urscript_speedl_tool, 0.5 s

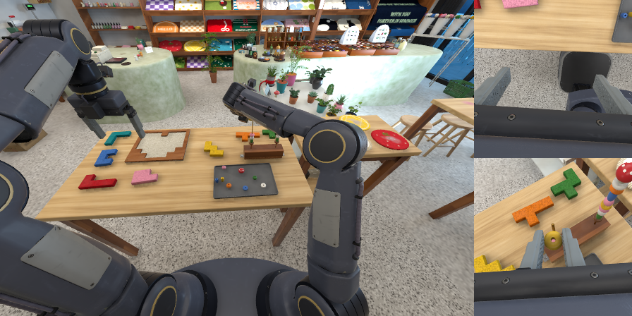R 63 385 620, 29 71 64, 91 0 -41, 23. L -345 292 377, 0 100 0, 100 0 1, 110. Camera 669, 0 73 69, 100 0 0

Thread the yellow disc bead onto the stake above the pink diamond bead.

speedl(in_tool([0.023, 0.000, 0.027, 0.00, 0.00, 0.00]), a=5) # right
rq_move(214) # right
speedl(in_tool([0.000, 0.000, 0.000, 0.00, 0.00, 0.00]), a=5) # left
rq_move(0) # left
